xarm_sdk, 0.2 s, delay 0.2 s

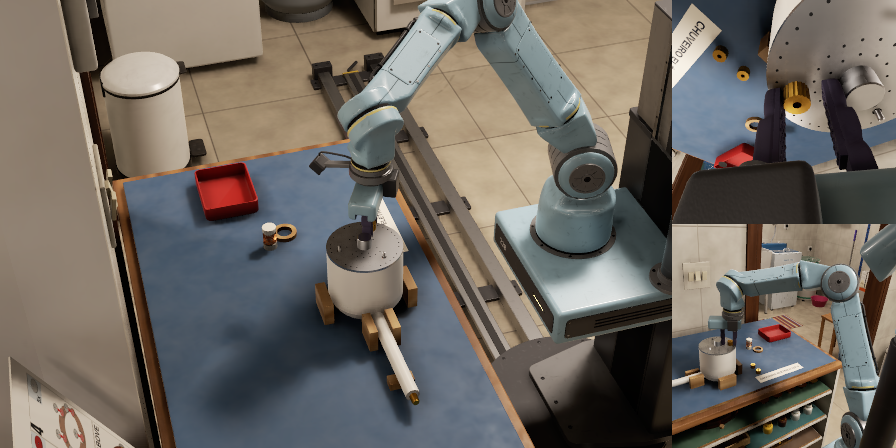R 521 172 1036, 0 0 -100, 46 89 0, 26. Camera 911 1550 2172, -18 -76 -62, -97 26 -3
arm.set_servo_cartesian([521.2, 172.4, 1036.0, -179.9, 0.2, 152.4])
arm.set_gripper_position(310)

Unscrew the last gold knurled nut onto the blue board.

arm.set_servo_cartesian([513.8, 175.0, 1035.7, -179.9, 0.2, 113.1])
